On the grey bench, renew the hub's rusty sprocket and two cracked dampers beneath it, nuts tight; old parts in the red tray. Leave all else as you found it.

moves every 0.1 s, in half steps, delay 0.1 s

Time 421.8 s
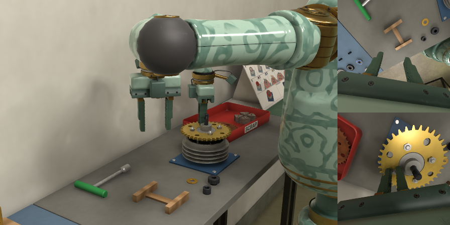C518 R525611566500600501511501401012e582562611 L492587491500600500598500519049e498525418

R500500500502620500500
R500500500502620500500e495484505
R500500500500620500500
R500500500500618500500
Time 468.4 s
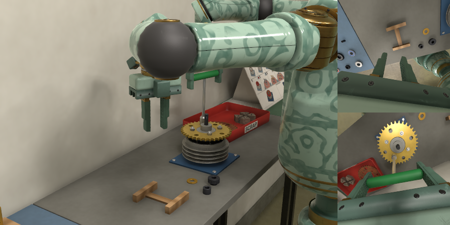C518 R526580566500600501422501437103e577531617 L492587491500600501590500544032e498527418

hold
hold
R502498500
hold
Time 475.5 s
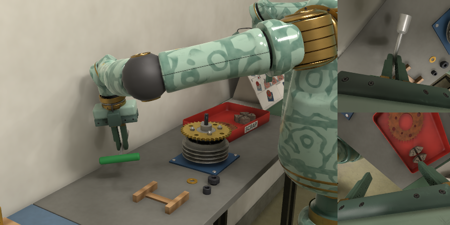C518 R575586614499600500456500590110e644533638 L469614527514598511599487497008e488547455

L454556472490584523500
L476554486493548515500
L495550495497516506500
L500542500
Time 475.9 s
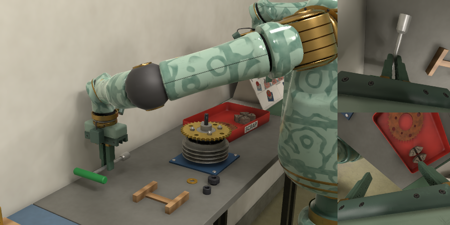C518 R575586614499600500456500590110e644533638 L458628521501600501583500444008e489552458

L500532500
L502522502
L502514500
hold
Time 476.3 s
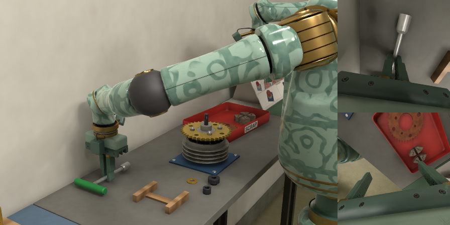C518 R575586614499600500456500590110e644533638 L458635521501600501583500444008e491556460

hold
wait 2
L500502500
L500506500
L500508498
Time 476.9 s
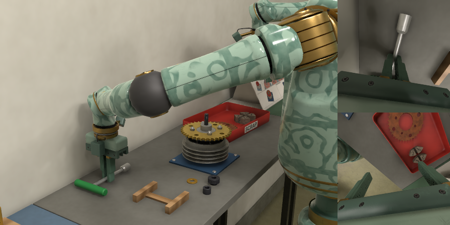C518 R575586614499600500456500590110e644533638 L459635521501600501583500444008e491557461

L502508498
L500498500
hold
L500500500
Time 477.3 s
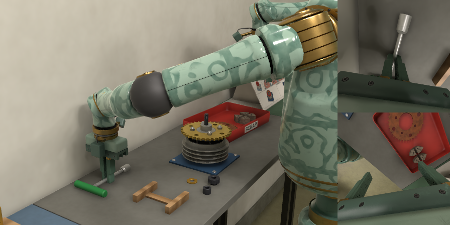C518 R575586614499600500456500590110e644533638 L458636522501600501583500444008e491557461

hold
hold
hold
L502498498500500500522
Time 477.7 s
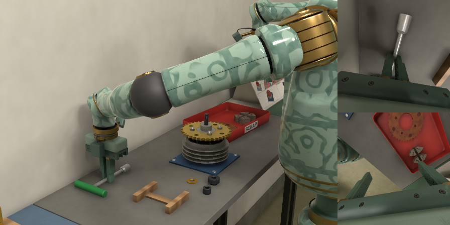C518 R575586614499600500456500590110e644533638 L458636522501600501583500444008e491557461

hold
hold
L500500500
L500496500
L500476500
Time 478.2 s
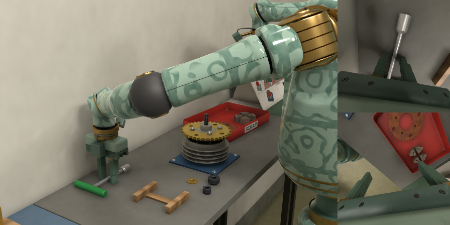C518 R575586614499600500456500590110e644533638 L459636521501600501583500444030e491557461

L500456500
L500450498
L509450497500500500504
L540454490500506500500
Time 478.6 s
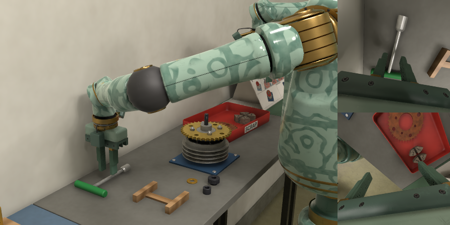C518 R575586614499600500456500590110e644533638 L459629521500600501583500444030e490554459

L574460482500512500500
L599472476500516500500
L610480474500516500500
L616490475500516498500
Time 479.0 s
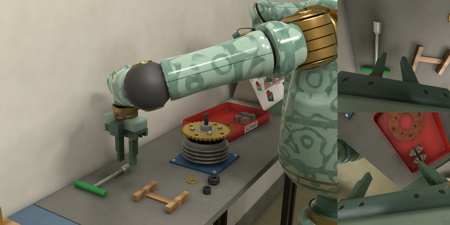C518 R575586614499600500456500590110e644533638 L475620518499600501577501437034e489549449

L618494475500516498500
L618498473498516498500
L618502473498516500500
L618506473500516500500
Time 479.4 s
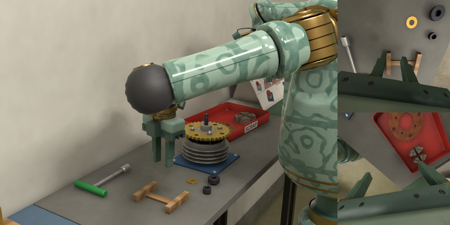C518 R575586614499600500456500590110e644533638 L499619512500600501570501428034e491549441

L614510474500516498500
L599520476498516498500
L580530481498516498500
L546536489
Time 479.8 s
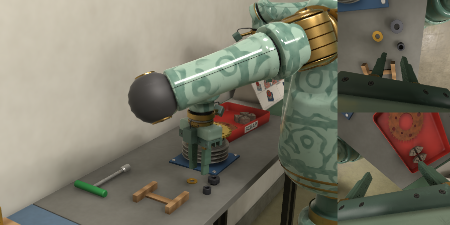C518 R575586614499600500456500590110e644533638 L522622506500600501561501421034e492553440

L517534497
L500524500
L498516500
hold
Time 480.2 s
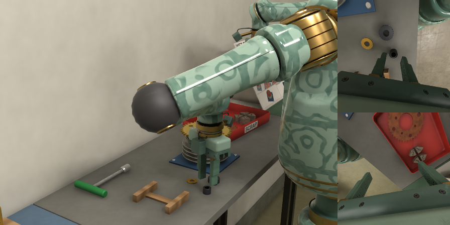C518 R575586614499600500456500590110e644533638 L525628506501600501559500419034e494558442

hold
L500500500
L500508500
L500516500502502500500
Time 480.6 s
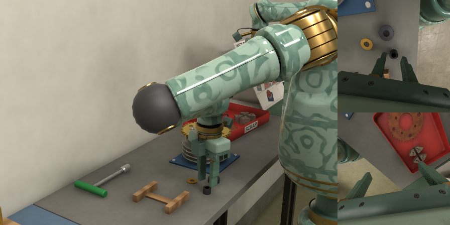C518 R575586614499600500456500590110e644533638 L525629506501600501559500419034e494558441

L500524498
L500528498
L502522500
L500514500
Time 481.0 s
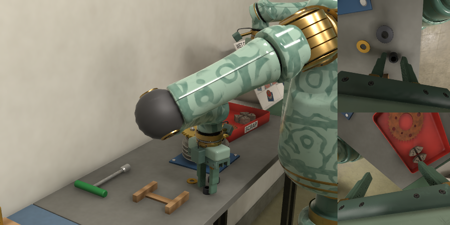C518 R575586614499600500456500590110e644533638 L525635506501600502558501419034e495561441

hold
L500500500500500500482
hold
hold
